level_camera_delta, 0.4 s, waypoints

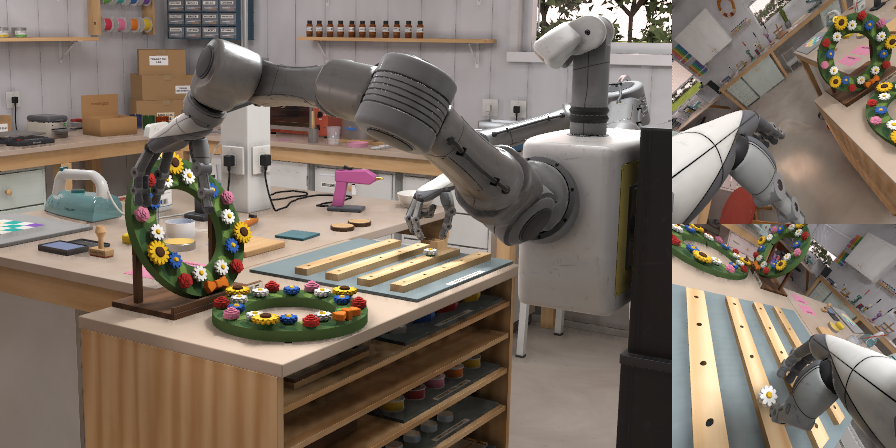R 229 481 2424, 0 100 0, -100 0 -10, 39, tips 14 23 134, 26 78 135, 7 78 135, -11 44 71. L -239 269 1595, 0 100 0, 84 0 -54, 104, tips 9 10 133, 25 -112 135, 6 -113 135, -11 -113 131. Base. Camera 1421, 0 19 98, 100 -1 0

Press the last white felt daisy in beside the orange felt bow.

R499509499500500500499t499500500i500500500m500500500r500500500 L500500500500500500500 B500500500
